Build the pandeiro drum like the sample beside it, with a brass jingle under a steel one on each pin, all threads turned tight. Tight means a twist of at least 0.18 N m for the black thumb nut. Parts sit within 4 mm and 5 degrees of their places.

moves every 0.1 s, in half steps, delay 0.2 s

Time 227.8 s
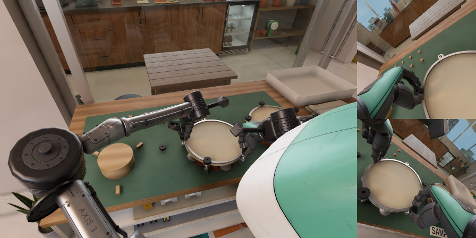C541 R554619350501600501494499600019t516530624i524563625m506566625r490543556l478542552e641575327 L503622370500600499541500409022t515471624i524435625m506434625r490459566l479461559e448563287

R506498498497384503500l500499503 L497502497500584497500t502485495r500500497e464538478
R503498497498388504500r500497504l500498505 L495502497500604497500t501484495i499507498m499511497r500500497l501499498
R503498497498394504500r500499505 L495502497500604497500l501499498
R503500500498398504500t500499501r500499505l501499504 L496502498500600497500r500500497l501499498
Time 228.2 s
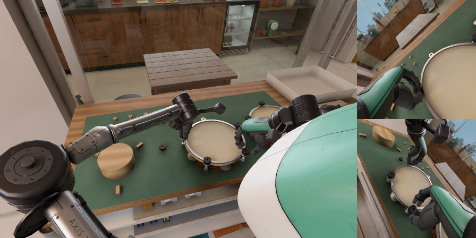C541 R555618350502600499422502562030t516525624i524569625m506570625r490541560l478540555e658582316 L502622369500600499495499400017t517467623i523436624m506435624r490459562l479460556e441568281

R503500500498400504500r500501503 L496502498500600497500i499508498l500500498
R501500499497398503500r500500502e451518547 L494502500500600497500t498483494r500499497l500500498
R501500499497394503500i500501501l500500501 L494502500500604497500
R501500499499392501500 L494502500500608497500t497483494r500499498l500499498
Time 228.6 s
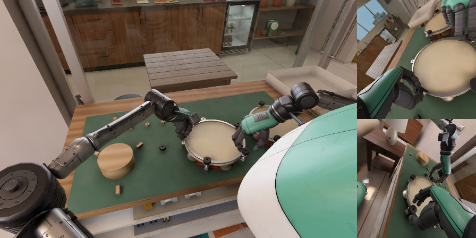C541 R556618351501600499400501497031t515524625i524570625m506570625r490540565l479539559e656586318 L502622370499600499433499426016t518467623i523436624m505436624r490459559l479460553e438577279

R501502499499388501500 L496504498499614499500
R500500500499388501500e393512566 L496504498499618499500e596530605
R499500499499420501500 L497504497499622499500t496484495m501510496r499499499
R500500497499464501500 L499504493499618499500
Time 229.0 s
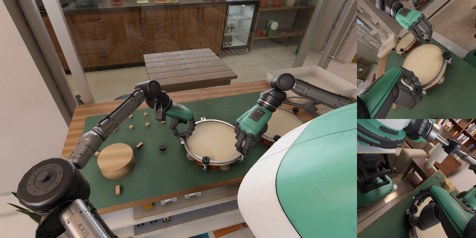C541 R556618351501600499430500429032t515524625i524571626m506570625r490540566l478539559e642588328 L501623370499600500400499494016t518467623i523436624m505435625r490458557l478459551e446583291

L505504488497582500500
L505504488497538500500
hold
L505504488
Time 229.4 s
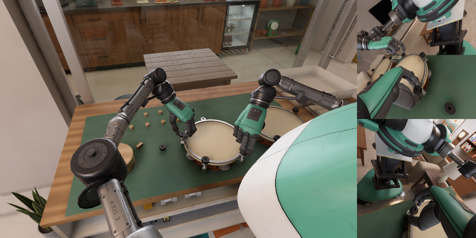C541 R556618351500600498442499419032t515524625i524571626m506570625r490540566l478539559e639588330 L500623371500600500412500548017t515467623i523437624m506435625r490458556l478459551e459584302

hold
R497502497503500500500 Lt500491497i500503499m500507498
R492502497 L506502489t500499500i500501500m500501500
R489508497503500500500t500506500i500493500m500495500 L506494489t500501500i500499500m500499500
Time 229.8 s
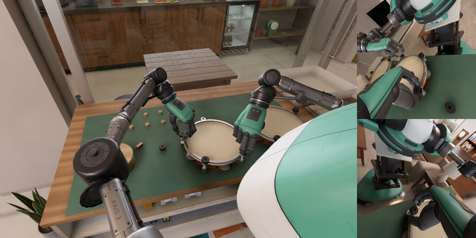C541 R556618351501600499442500419032t515524625i524571626m506570625r490540566l478539559e639588330 L500623370501600500413501549017t514468623i523437624m507435625r490458556l478459551e459584302

R493522495m500489500 L506482489t500501500i500498500m500498500e547490525
R499528496t500506500i500493500m500493500 L503474492500480503500t500501500i500497500m500498500
R502518496t499505500i500494500m501500500 L505480493501436504500t500502500i500497500m500498500
R503510497501520499500t500503499i499497499m500497499 L506494495501398504500t500505500i500497500m500498500r500501502l500501502e446506463
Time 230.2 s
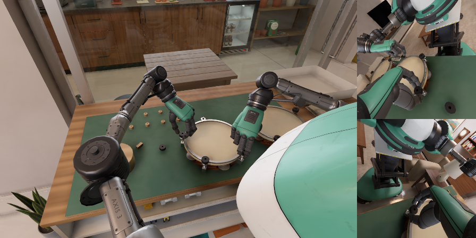C541 R554621351500600500442500419021t516529625i524564626m506564626r490540566l478539559e638589331 L500619371500600499411500545021t514469624i523435624m507432625r490458556l478459551e459582302

R501506499501564499500t501511496i499494497m500492497r500500498l501500499e532504485 L503500497501380501500t501506501i500497501r500501504l500501504e438500448
R503504497503602500500t502520493i498491496m499488495r500500497l501500497 L504498499503378500500m500499500l500501503
R503502497503616500500t503523492i498489497m499488495 L504496496503382500500i500498501r500501506l501501505e463484455
R503502497501616501500t502521493i498489497m499487495r500500497l501500497 L506500495503386500500t501502500l501501504
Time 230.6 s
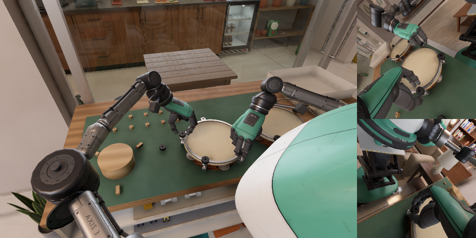C541 R554622351501600501416501445018t515531624i524563625m506564625r490540564l479539558e647589326 L501619371498600499404498471030t514475624i523431625m507430625r490459560l478460554e443580288

R501502499501610501500m500487495r500500497l501501498 L504502496503392500500r500501505l501501504e495466483
R501502499501604501500l501501498 L506502495503396500500r500500502
R503502500503604500500r500500497l500500498 L507500496501398499500r500500502
R504504499503606500500e493482507 L507502496500396500500i501499500e538458536
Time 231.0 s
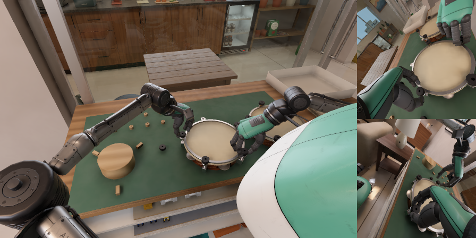C541 R554622350501600500402501517016t515531624i524562625m506564625r490540561l479540555e658586317 L501618370498600499450499413032t515477624i523430626m507430625r490460565l479461559e438572279

R501504499503608500500r500501497l500500498 L506502498501392501500e554460551
R501502499501612499500 L506500498501388501500
R501502499500616500500 L506502498501410501500e567476563
R501502499501620499500r500501499l500501499 L504500499501450501500
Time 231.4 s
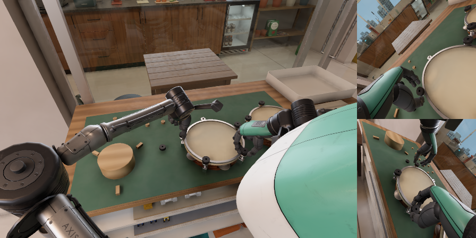C541 R554622350501600500439500579016t515532624i524562625m506564625r490541558l479540553e655581318 L502618370500600500521500402032t515477624i524430626m507430625r490460566l479461559e445564283

R500502497501596499500
R500502497503552497500
R502502496501516499500t503520493r499501499l500501499 L502502496
hold
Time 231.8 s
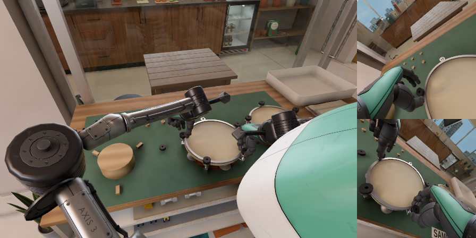C541 R554622351500600501497499600016t515531624i524561625m506564625r490541557l478541552e641577328 L503618370499600500542501409032t515477624i524429626m507430625r490460566l479461559e450560287

hold
Rt502516495i498493498m500490496 L499516493499500499500t500497500i500504500m500503500
R502498496t500505499i499498499m500497499 L496528490t500491500i500509500m500509500
R502486496t500499500i500501500m500501500e491496502 L498526491499500499500t500498500i499502500m500501500
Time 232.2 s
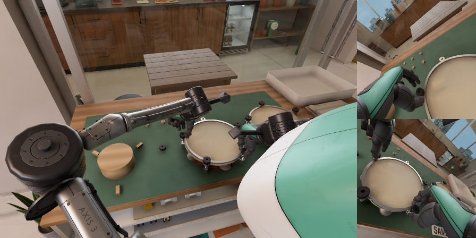C541 R554622351500600501498499600016t516531624i524562625m506564625r490542556l478542551e641577328 L503619370499600500542500409031t515476624i524430626m507430625r490460566l479461559e449561287

R502476496499492499500t500499500i500501500m500501500 L500510494499508499500t500492498i499503499m499503498r500500498l500500499
R500476494497454500500t500499500i500501500m500501500 L500504494499546499500t501486496i499505498m499506497r500500497l500500497
R502488493496412501500t500498500i500502500m500502500 L499502496499588499500t502477493i499512497m499512496l501500497e462540478
R503498495497392503500t499494500i500507500m500505500r500500502l501498502 L496502496501606499500t501481494i499511497m500512496r500500497
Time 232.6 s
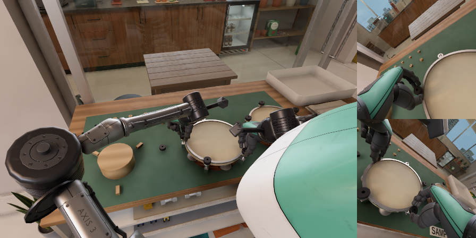C541 R554619351501600500487500599019t516530624i524563625m506565626r490542556l478542551e644575326 L502622370500600499531499405019t516469623i523436625m506434625r490460565l478461558e446564285

R506498498498394504500r500498506l501497503 L496500498501606499500r500500497l501499498
R504500499498398504500r500500505l500499504 L496502498500602497500l501499498
R503498500498398504500t500498500r500499503l500499503e512524492 L496502498500602497500r500500497l500500498
R501498499500396503500r500500502 L493502498500602497500t499481493l500500498
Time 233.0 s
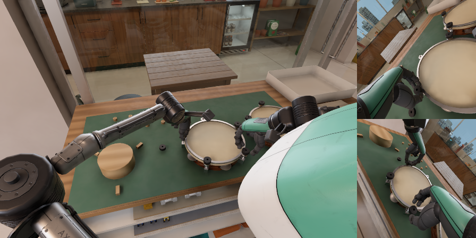C541 R555618350501600499425502566031t515524624i524570625m506570626r490541561l478539554e657582316 L502623369499600498461498408017t517468624i524437625m506436625r490460561l479460555e438572278

R501498499500394503500r500500502l501500502 L493502498500606497500r500499497l500500498
R501500499498392504500r500500502l501500502 L494502500500610497500
R500500500497386503500r500500502 L496502498499614496500r500499498l500499498
R499500499497382503500r500500502l500500502e411522571 L496502498499618496500e596528602
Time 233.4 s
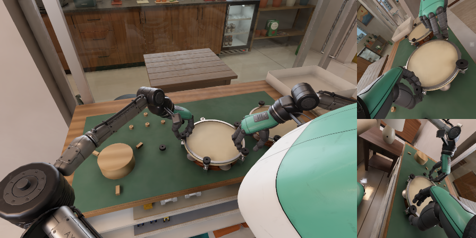C541 R556618351501600500400501500032t515523624i524570625m506570626r490541563l479539557e656586318 L501623370499600499410499457016t517467624i524437625m506435625r490459558l479460553e440581284

R499500499499378501500r500500502 L496502496499622499500
R499502499499386501500l500500502 L499502493499616499500t498483494r500499499l500499499
R497500497499424501500r500499501e417508545 L502502490499578499500
R499500496 L503502489499534499500
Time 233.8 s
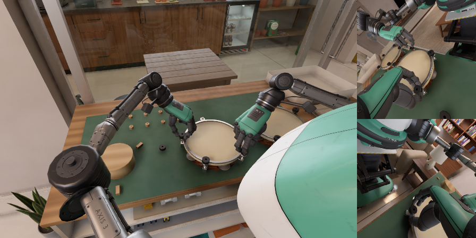C541 R555618351500600500425500434032t515523624i524570625m506570626r490541565l478539559e646588326 L500623370499600500404499527016t517467623i524437625m506435625r490459557l478459551e450583296

Lr499499499
hold
R500502497
hold
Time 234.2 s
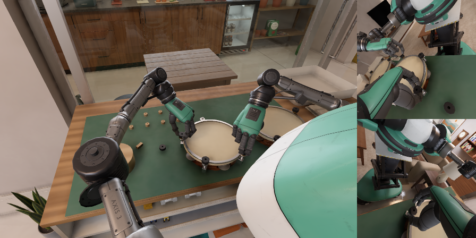C541 R555618351500600499442499418032t515523624i524570625m506570626r490540566l478539560e638588331 L500623370501600499413501548016t515467624i524437625m506435625r490458556l478458551e459584302

R500504497t500503500i500497500m500496500 Lt500486496i499507498m500509497
R497516497503500500500t500508500i500491500m500491500 Lt500495499i500502499m500503499
R495530497t500502500i500498500m500498500 L503498489t500501500i500499500m500499500
R496526496t500509498i499495499m500496498r500500499l501500499 L503486489t500501500i500498500
R500520500500508500500t501517495i498492497m499493498r500500497l501500497 L503474492500494500500t500501500i500498500m500498500
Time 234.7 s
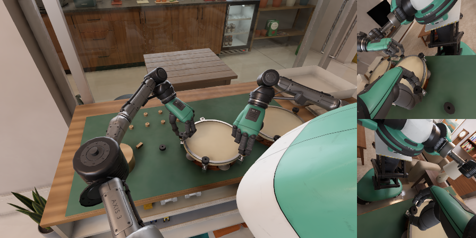C541 R555619351500600500442500419026t515526624i524567626m506567626r490540566l478539560e638589331 L500623370500600499412501548017t515468624i524437625m506435625r489458556l478458551e459584302

R501508499500546500500 L503478497501454501500t500502500i500497500m500498500e496492496
R502504496503590500500m500490497r500500497l501500497 L504488496503412503500t500505500i500495500m500496500r500501501l500501501e455494468
R500504494503616500500t501515495i499492498m500489496r500500497l501500497 L503496495504386502500t500506500m500498500r501503503e435500448
R500504494501620499500t501516495 L504498496503380500500i500497500m500499500r500502506l501502505
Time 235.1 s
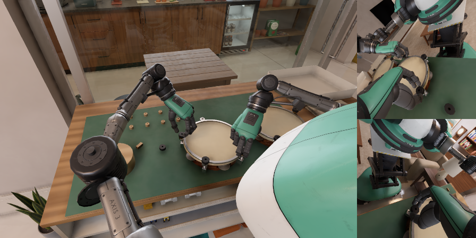C541 R554622351500600500428500431017t515532623i523563625m506565625r490540563l479539557e645590327 L500619370499600499405500530023t515470624i524434625m506432625r489458556l478458551e452581297

R502504496500618500500t502518494i499492498m500489496r500500497l500500498 L506500498503382500500t500503500r500501505l501501504e455488446
R502504496500614500500t502519494i499491498m500488496r500501497l500501498 L504500496501386499500i500499500
R502504496501608501500 L504498496504392499500r500500502l501501503
R502504496501604501500 L506500495503396500500r500500502e503462492
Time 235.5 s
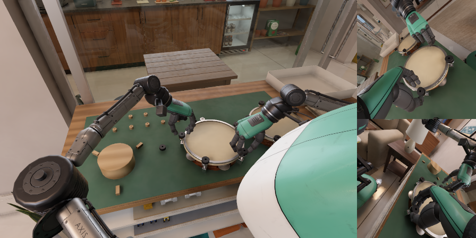C541 R554622351501600500400501505017t515531624i524563625m506565625r490540560l479539554e657586317 L501619370499600500412499452031t515476624i524431625m506430625r490460562l478460555e439577282

R502506496500604500500i498491497m499487495r500501498l500501498e476482521 L507502496503398500500r500500502l501501503
R502506496500606500500 L507500496501396499500r500500502l500500502
R502504496501608499500 L506500498501394499500r500500502
R503506497501612499500r499501499l500501499e414478563 L506502498500388500500
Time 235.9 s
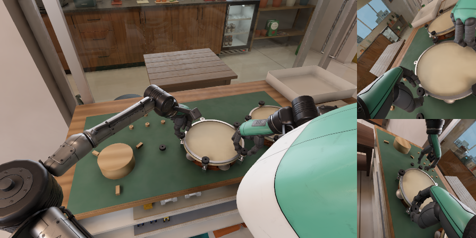C541 R554622350500600500428500569017t516532624i524563625m506565625r490541558l479540552e656582318 L501618370499600500466500406031t515476624i524430625m506430625r490460564l479462558e439568278

R501504499501608499500 L506502498500394500500
R503504497501572499500 L507500496501430501500
hold
hold
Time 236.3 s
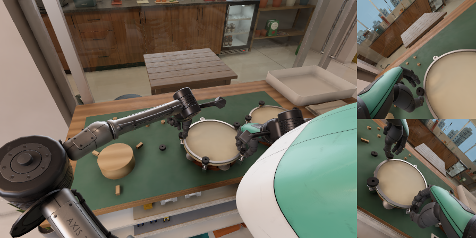C541 R553622350499600501492499600016t518532624i524563625m506564625r490542556l478542551e642577327 L502618370500600501537501407031t515476624i524430625m506430625r490460566l479461559e448561285

Rt498518493m500489495r500501499
hold
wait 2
Rt497518494 L503502497
hold
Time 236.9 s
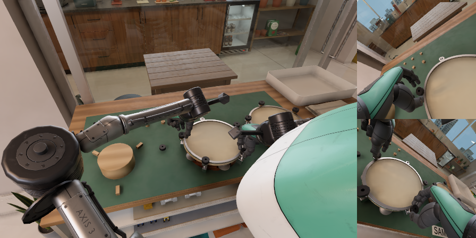C541 R553622350500600501498499600016t517532623i524563625m506563625r490543556l478542551e641577328 L502618370500600501541501409031t515476624i524430625m506430625r490460566l479461559e449561286

hold
Rm500490496 L503504497i500499500
R503502495t498508498i499496499m500495499 L500516497497500500500t500495500i500505500m500506500e513512521
R503500495t501500500i500501500m499500500 L496528498t500490500i500511500m500511500e510516520
R502490496t500499500m500501500 L496522498t500493501i500508501m500504500
R502480496497494500500t500498500i500501500m500501500 L499512496499508499500t501498500i499498500m500500499
R502480496497454500500t499498500i500501500m500502500 L499506493499546499500t501496498i499496499m500501498r500499498l500499498
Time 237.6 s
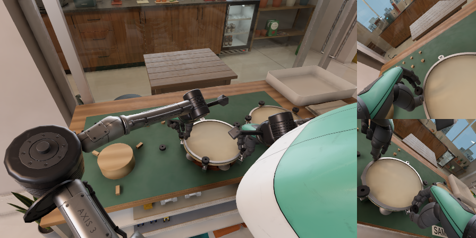C541 R553622350500600501498499600019t518530624i524564625m506565625r490543556l478542551e641577328 L502622370500600500541500409020t515471624i524437625m506435626r490460566l479461559e449562287

R502488496496412501500t500497500i500503500m500503500e567526461 L499504493499588499500t501489497i499503499m500508498r500500497e462542478
R502496496499394501500t499495500i500505500m500504500r500499502l500499501e571532456 L496502496500606497500t500489497i500507499m500510498r500500497l501500497
R503496497500396503500t498496501r500498506l500498505 L497500497501604499500t499489497i500507499m500510498r500500497l501499498
R501500499498398504500i499502500m500502500r500499504l500499504 L497502497500602497500t499488497l501499498
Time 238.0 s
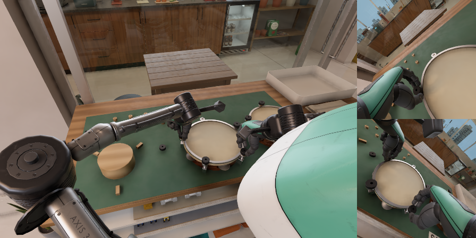C541 R554619350501600499460502592024t518528624i524567625m506567625r490543556l478542551e652579321 L502623370500600498504499400018t517468624i523436625m506435625r490460563l478460557e441567280

R501498499498398504500t498498500r500499507l501499506 L496502498500602497500t499486496m499510497r500499498l500499498
R501500499498398504500t499499500 L496502498500602497500t498485495i499505498r500499498l500500498
R501498499498396504500r500499505l501499504 L496502498500604497500t498483494i499506498m499510496r500499498l500500498
R500500500498392504500r500500502l500500502e454524544 L496502498500608497500
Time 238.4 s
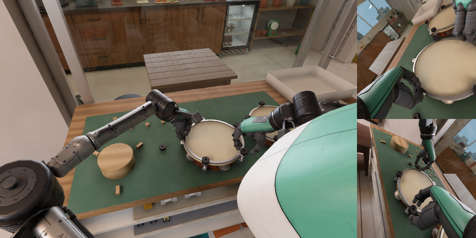C541 R554619350501600499414502552030t516524625i524570625m506570625r490541561l478540555e658584316 L501623370499600498445498416017t517469624i524438625m506436626r490459561l479460555e438574278

R499500501498386504500 L496502498499614496500t497482494i499507498m500511496r500499498l500499499
R499500501500382503500 L496502498500620497500e596530605
R500500500500380503500 L497504497500622497500t497481493i498509497m500513495r500499498l500499499
R501500499499386501500e390510563 L502504493499616499500t497480493
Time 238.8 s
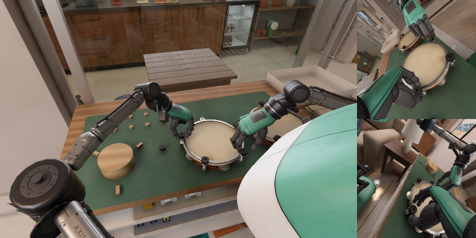C541 R554618351500600499405500470031t515523624i523570625m506570625r490540566l478539559e649588324 L500623370499600499401499485016t518468624i524438625m506436626r490458559l478459553e446583292

R500502497499424501500 L505504490497578497500
R500500497500468500500 L506502489497534500500
hold
Lt497480492r500499499l500500499
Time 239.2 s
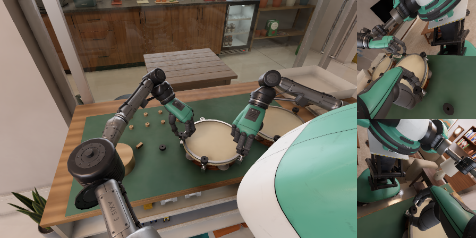C541 R554619351499600498441498419031t515523624i523570625m506570625r490540566l478539559e638589331 L499623371501600499412501547016t517467624i523438625m506436626r490457557l478458552e459584302

hold
R499508496501500499500t500506500i500494500m500495500 Lt499489497i500504499m500507498r500500499
R498522494503500500500t500511500i500489500m500490500 Lt501500500i500499500m500501500r500501501l500500501
R498528494503500500500t500506499i500497499m500497499 L506494489t501501500m500499500
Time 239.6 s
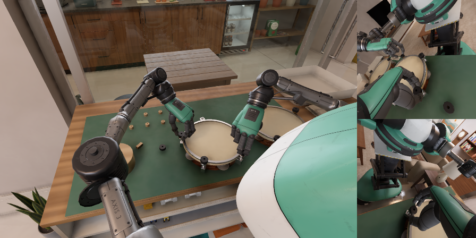C541 R554619351500600499442499419031t515523624i523570625m506570625r490540566l478539559e637589331 L500623370500600499412500548016t515468624i523439625m506436626r490457556l478458551e459583302

Rt500501500i500498500m500501500 L506480489t501501500i500498500m500498500
R501512499501526499500t500501500i500499500m500499500 L503474495501476501500t500501500i500497500m500497500e519492510
R500504497501570499500t500510498i499493499m500493499r500500499l501500499 L503482497503432500500t500501500i500496500m500497500e473496481
R502502496501606499500t501519494i499489497m500489496r500500497l501500497 L502492496504396502500t500505500i500494501m500495500r500500502l500500501e442500458
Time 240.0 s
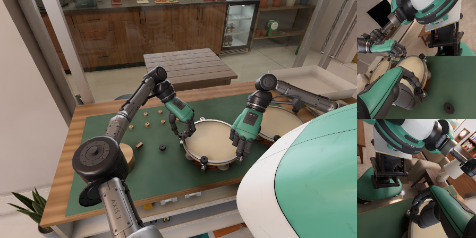C541 R554622350500600500442500419020t515530624i524564625m506567625r490540566l478539559e638590331 L500621370500600499412500548020t516471624i523438625m506435626r490458558l478458552e459583302

R502502496503620500500t502522492i498488496m500487495 L500498497503380500500t499505500i500495501r500500504l501503503e438502448
R503502497501620501500r500500497 L503500500501380499500m500498499r500501504l501502504
R503500497501618501500i498489496m499487495r500500497l501501498 L504500499501382499500i500498500r500500504l501501502e464482454
R501500499501614501500l501501498 L504500496501386499500r500500502l500500502
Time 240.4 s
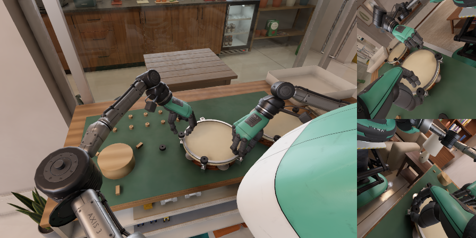C541 R554623350501600500406501466016t515532624i524561625m506566625r490540563l479539557e651589323 L500619370499600500401499490029t516475624i523432625m506430626r490458559l478459553e446580291

R501500499503610500500r500500497l500500498 L504498496503392500500r500500502l500500502
R501502499503604500500l500500498 L504502496503398500500e510460502
R500502497501604499500r500501497l500500498e461482535 L503500497501398501500r500500502l500500502
R500500497501604499500 L504500496500396500500r500501501
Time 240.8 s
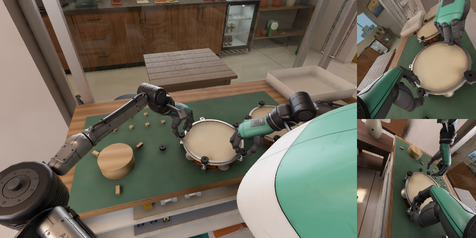C541 R553622350501600500414500550015t515533624i524561625m506566625r490540560l479540554e658585316 L501619371499600500444500417032t515476624i523430625m506430625r490458563l478461557e438572278

R500500497501610499500r500501498l500501498e424476559 L506500498500390500500r500501501
R501500499501614499500 L506502498500386500500r500501501l501500501
R500500497503586500500e418480549 L506500498501414501500
R499500496501542499500r500501499l500501499 L504500496501458501500
